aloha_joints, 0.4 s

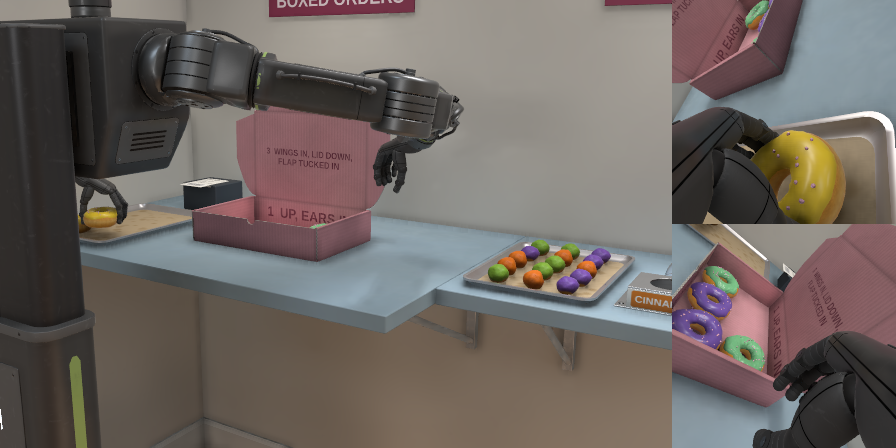R joints 72 57 -77 79 122 -59 -64, 566 -251 1004, 6 16 -98, 31 93 17, 34, tips 13 16 104, 18 63 106, 3 63 105, -11 63 102, -23 65 92. L joints 41 97 -79 115 117 -25 -59, 348 373 895, 0 0 -100, -64 77 0, 66, tips 13 1 104, 18 -76 105, 4 -77 105, -11 -73 102, -23 -73 92. Torso joints 780. Base. Camera -760 -1003 1262, 81 54 -22, 55 -83 0
[0.711, 1.692, -1.376, 2.011, 2.039, -0.433, -1.034, 0.81, 0.013, 0.001, 0.104, 0.018, -0.076, 0.105, 0.004, -0.077, 0.105, -0.011, -0.073, 0.102, -0.023, -0.073, 0.092, 1.262, 0.994, -1.350, 1.374, 2.133, -1.029, -1.117, 0.43, 0.013, 0.016, 0.104, 0.018, 0.063, 0.106, 0.003, 0.063, 0.105, -0.011, 0.063, 0.102, -0.023, 0.065, 0.092, 0.780, 0.000, 0.000, 0.000]

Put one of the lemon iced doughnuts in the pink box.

[0.831, 1.619, -1.260, 2.081, 1.771, -0.608, -0.635, 0.61, 0.013, -0.005, 0.105, 0.018, -0.074, 0.105, 0.004, -0.075, 0.105, -0.011, -0.070, 0.102, -0.023, -0.072, 0.091, 1.265, 0.992, -1.350, 1.371, 2.133, -1.033, -1.115, 0.43, 0.013, 0.015, 0.104, 0.017, 0.063, 0.106, 0.003, 0.063, 0.105, -0.010, 0.063, 0.102, -0.023, 0.065, 0.092, 0.778, 0.000, 0.000, 0.000]
